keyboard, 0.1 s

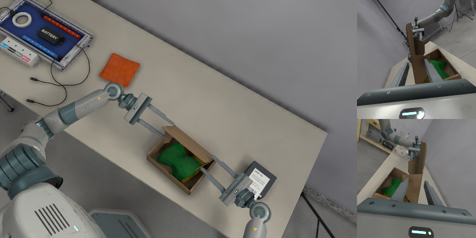R 211 1195 337, -64 22 73, 61 -43 67, 53. L 44 1195 478, 83 23 -52, -56 43 -71, 53. Base. Camera 2209, 7 91 40, 100 -8 0

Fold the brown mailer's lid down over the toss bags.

R> a4 f7 s5 i3 l3 L> a4 f7 s5 i3 l3
